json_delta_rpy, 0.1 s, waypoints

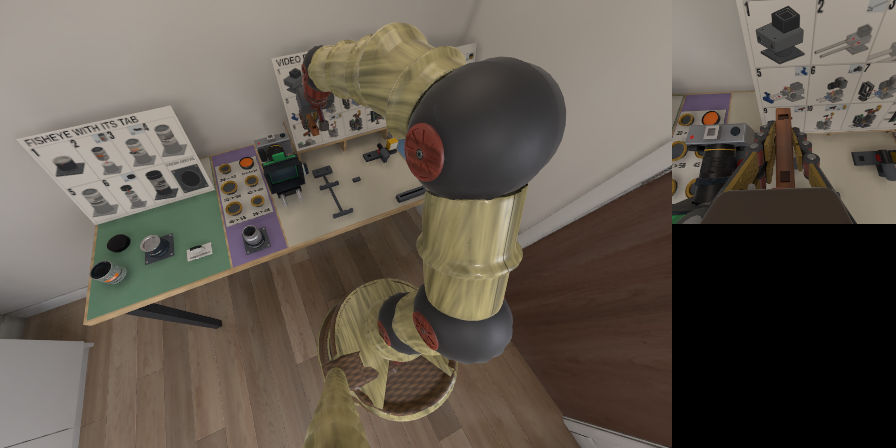R 700 29 227, 57 2 -82, 4 -100 1, 23. Base. Camera 38 170 713, 46 -16 -87, -33 -94 0

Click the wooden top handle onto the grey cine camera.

{"arm": {"position": {"x": 3.1, "y": 28.7, "z": 2.6}, "rotation": {"roll": 0.5, "pitch": -0.3, "yaw": 0.8}, "grip": 0.00}, "base": {"forward": -0.1, "left": 0.0, "turn_left": 0.0}}
